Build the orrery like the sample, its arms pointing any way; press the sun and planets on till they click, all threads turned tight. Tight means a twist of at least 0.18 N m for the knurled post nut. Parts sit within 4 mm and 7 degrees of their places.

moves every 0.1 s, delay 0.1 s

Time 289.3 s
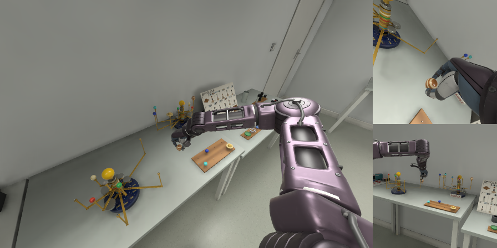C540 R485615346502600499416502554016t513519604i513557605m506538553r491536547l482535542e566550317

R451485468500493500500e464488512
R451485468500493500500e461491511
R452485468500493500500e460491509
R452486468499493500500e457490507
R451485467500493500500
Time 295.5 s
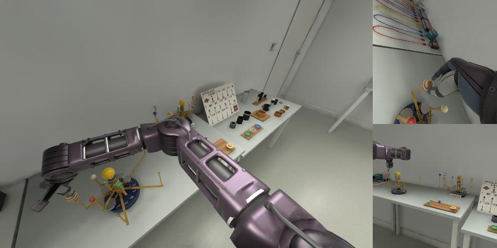C540 R404608292500600500401500516005t513527605i513552605m505537562r492534555l482533550e492563311

Rt501507498i501493498m501500500r500501500l501500500
Rt502518493i503483493m500500498r500500498l500500498
Rt502519491i503483491m500500497r500500497l500500498
Rt499495502i499506502m500500501r500500501l500500501
Rt500496501i499504502m500500501r500500501l501500500
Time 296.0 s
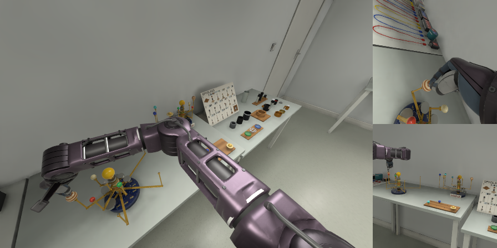C540 R404608292500600500401500516000t513536602i515543603m505537559r492534553l482533548e492563311

Rt500495501i498506502m500500503r500500502l500500502
R500500499t500495501r500500501
Rt500497501i499502501
hold
R500500499
hold
R500501499
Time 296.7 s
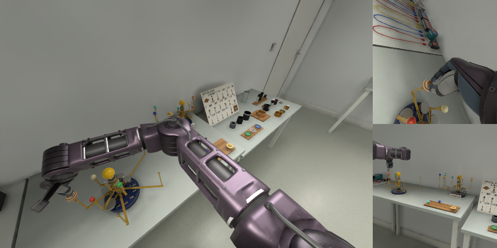C540 R404608292500600500401500516001t513529604i513549606m505537562r492534555l482533550e491563311

hold
hold
R500500499
R500503499
R500507499
R500511499
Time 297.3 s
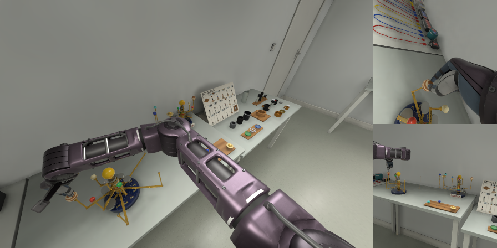C540 R404609292500600500401500516001t513529604i513549606m505537562r492534555l482533550e491564311

R501515499
R501517500i500499500
R501517500t500501501
Rt501501500i501496499
Rt501506498i501491497m500500499r500500499l500500499
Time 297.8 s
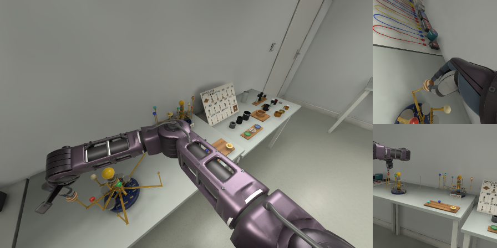C540 R403610293498600500401498516002t512529604i513551606m505537562r492534555l482533550e491565312

Ri502490497m500500497r500500498l500500498
R500513501t501505499i501492498m500500498
R500503501t500502500i500498500m500500501r500500501l500500501
R502491502t500499500i500501500
R510480506t500496500i500504500
R522473510t500494500i500506500
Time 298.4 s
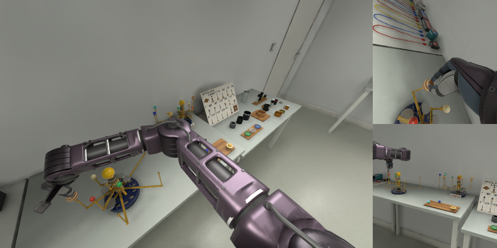C540 R404609292499600500401499516002t512529604i513551606m505537562r492534555l482533550e492564312

R537479515t500483501i499516500e533487519
R547490520t501483501i500516500e545491522
R552498524
R553502525
R552505524t500497500
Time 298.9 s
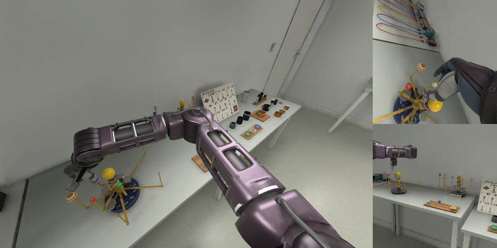C540 R425602302499600500401499516030t513511605i513569606m505537562r492534555l482533550e514560322

R552506523
R552506523
R551506523
R551507523e554501497
R550507523e554500493
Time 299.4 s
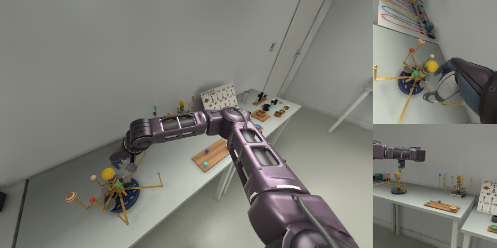C540 R450604314499600500401499516032t513508605i513570606m505537562r492534555l482533550e542562324

R551506524e554499490
R551506524e553501486
R551507523e550502483
R551505524e546498481
R551507523
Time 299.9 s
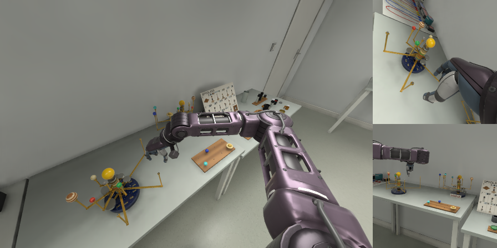C540 R475608326499600500401499516032t513508605i513570606m505537562r492534555l482533550e567563317

R551506524
R551507524
R550510523
R549515523
R547519522
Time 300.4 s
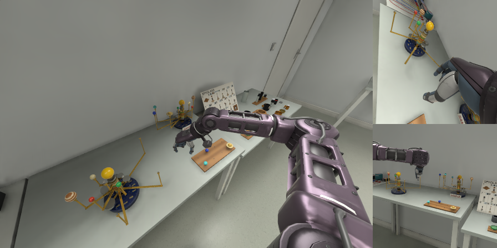C540 R501611339499600500401499516032t513508605i513570606m505537562r492534555l482533550e584563306

R544525521
R541531520
R535540517e505506494
R528545513e500510498
R518548509e496514501
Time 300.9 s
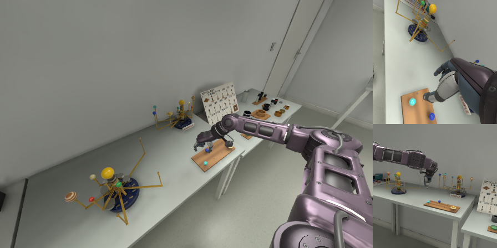C540 R521627349500600500401500516032t513508605i513570606m505537562r492534555l482533550e589567301

R510547505
R504536502
R501524500
R500512499
hold
